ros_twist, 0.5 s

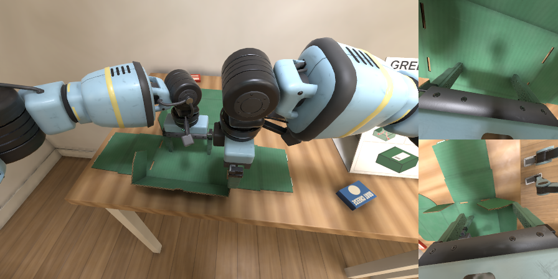R 436 -51 971, 15 -2 -99, -99 8 -15, 104. L 547 64 875, 1 0 -100, 8 100 0, 109. Base. Head 1 47. Camera 195 1 1301, 68 1 -74, 1 -100 0

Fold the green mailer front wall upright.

right_twist: {linear: {x: 0.002, y: -0.002, z: 0.002}, angular: {x: 0.00, y: 0.00, z: 0.00}}
right_gripper: {position: 0.104}
left_twist: {linear: {x: 0.000, y: 0.000, z: 0.000}, angular: {x: 0.00, y: 0.00, z: 0.00}}
left_gripper: {position: 0.110}
cmd_vel: {linear: {x: 0.000, y: 0.000}, angular: {z: 0.000}}
head: {pan: 0.00, tilt: 0.00}
